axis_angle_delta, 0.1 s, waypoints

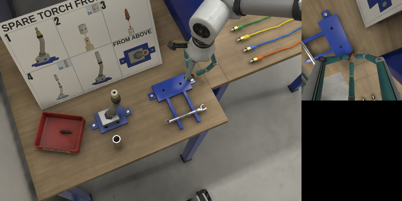R 574 -180 25, 1 0 -100, 63 -78 1, 22, tips 0 -17 200, 15 9 200, -15 8 199. Camera 183 125 980, 34 -14 -93, -35 -94 1

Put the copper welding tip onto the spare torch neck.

position: 0.5 -0.5 -0.6; rotation: -0.02 -0.20 0.98 5.5; gripper: 2.3; thumb: 0.0 0.0 0.0; index: 0.0 0.0 0.0; middle: 0.0 0.1 0.1
